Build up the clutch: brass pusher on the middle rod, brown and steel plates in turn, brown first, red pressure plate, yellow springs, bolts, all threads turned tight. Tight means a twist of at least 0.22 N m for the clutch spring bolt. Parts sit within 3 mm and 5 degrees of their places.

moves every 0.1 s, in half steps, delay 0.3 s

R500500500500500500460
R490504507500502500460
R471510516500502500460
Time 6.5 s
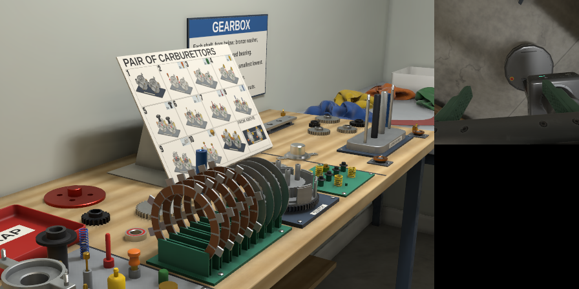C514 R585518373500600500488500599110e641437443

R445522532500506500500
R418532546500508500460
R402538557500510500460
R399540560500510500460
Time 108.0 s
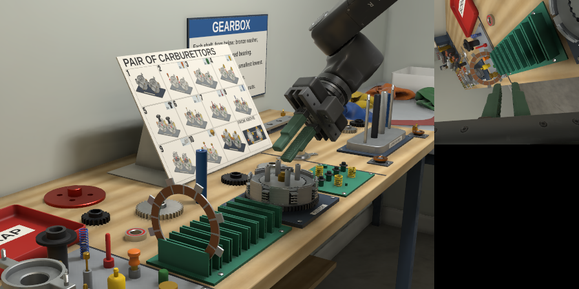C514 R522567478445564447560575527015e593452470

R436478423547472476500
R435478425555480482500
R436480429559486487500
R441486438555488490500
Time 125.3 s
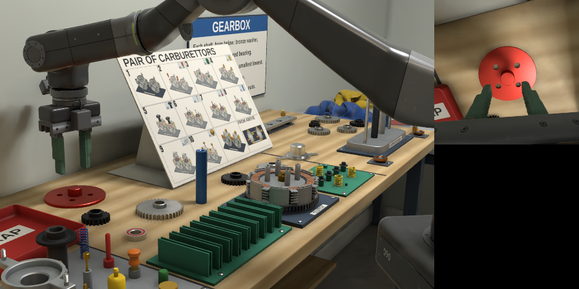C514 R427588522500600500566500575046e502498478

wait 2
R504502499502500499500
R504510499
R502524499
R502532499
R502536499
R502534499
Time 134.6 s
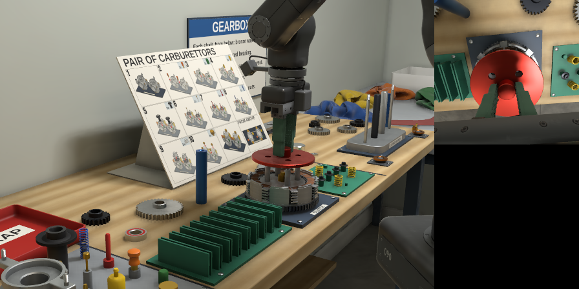C514 R528577515499600499556501583027e562445470

R499524498
R501530498
R501532498
R501526498
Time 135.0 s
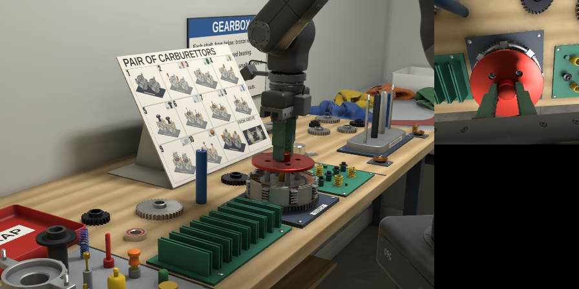C514 R528579515499600499556501583027e561446471

R501518498500500500511
hold
R502500499
hold
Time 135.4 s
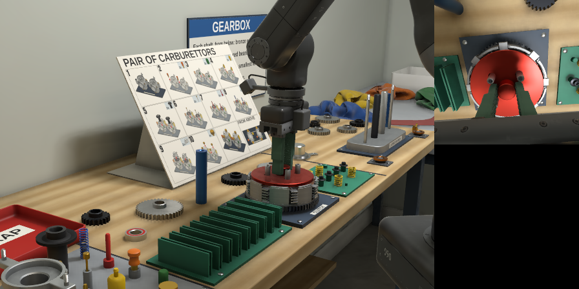C514 R528586515499600499556501583027e556448474

hold
hold
R501480498
R503460503502496499500
R518452526502476499500
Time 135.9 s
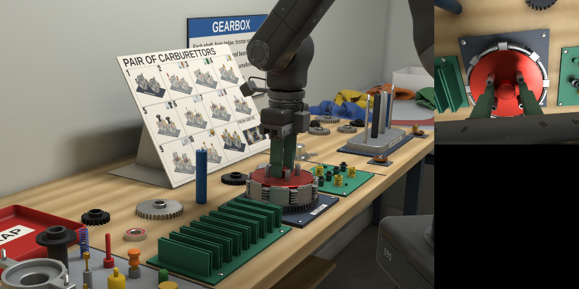C514 R528587515499600499556501583038e555449475

R533456557500454500489
R548476588500438500500
R559502606502428499500
R559530606502426499500
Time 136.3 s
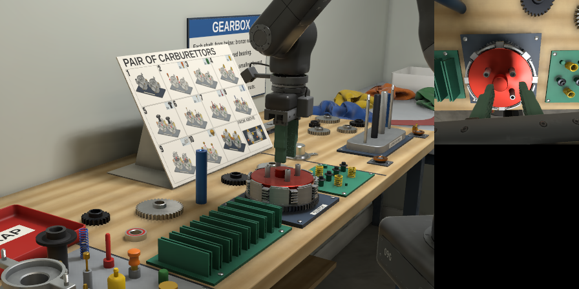C514 R531579519500600500545500589038e560446473

R552552595502428499500
R538560566502444499500
R523556537502466499500
R510536514504484499500
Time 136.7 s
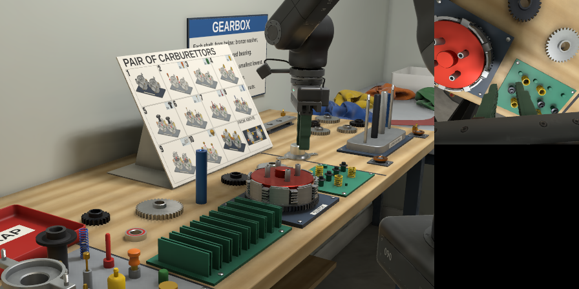C514 R543581541499600499494501600027e563449485

R503518503
hold
hold
hold
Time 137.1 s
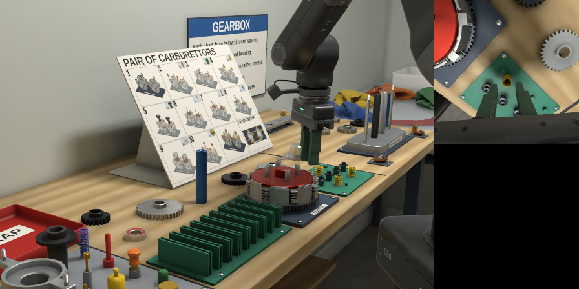C514 R547591549500600500472500596027e561456497

R499506498
R499514498
R500524500
R500530500
R499526498
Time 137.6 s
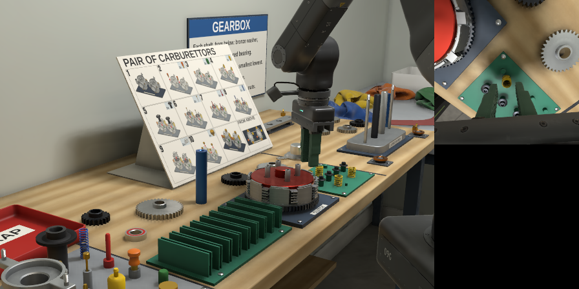C514 R547592549500600501472499596027e560457498

R501516498
R501506498
hold
hold
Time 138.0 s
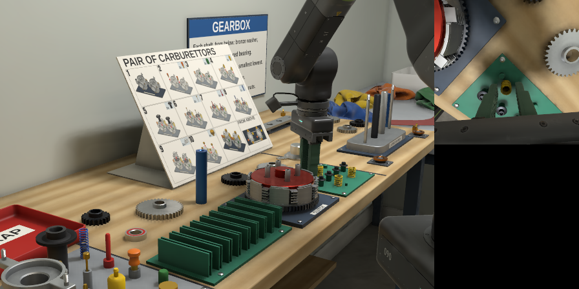C514 R547598549500600501472499596027e558460501

R499498498500500500483
hold
hold
hold
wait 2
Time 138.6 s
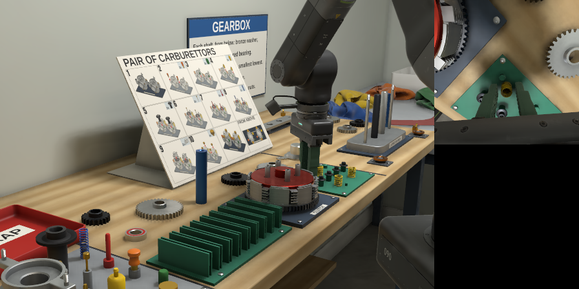C514 R547599549500600500472499596027e557461502

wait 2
R501484498
R498464494
R488436479500502500500
R474418462499504498500
R458418441499504498500
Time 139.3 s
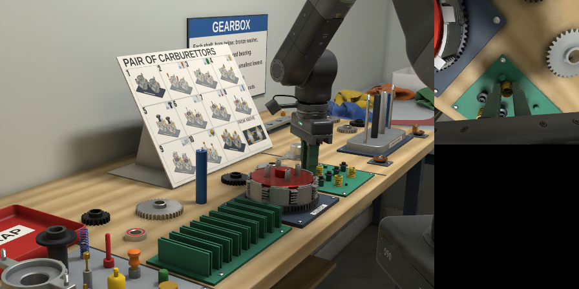C514 R547598549500600501472499596016e558460501

R448432426498506501500
R438452414498506501500
R434470409498506501500
R434484407498506501500
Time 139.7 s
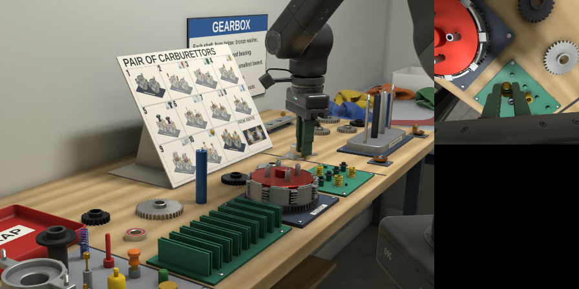C514 R541582542501600501474499597016e562451487

R440494413
R458508439501504502500
R476518465
R490518486
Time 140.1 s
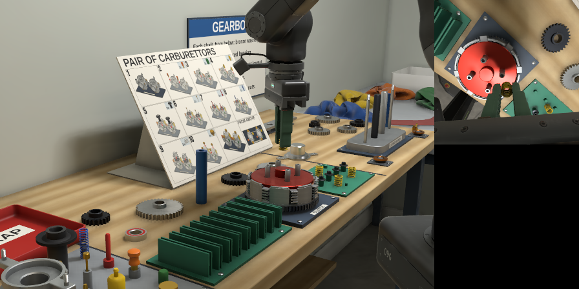C514 R527575522501600500479500598016e561446473

R499510496
R501504498
hold
hold
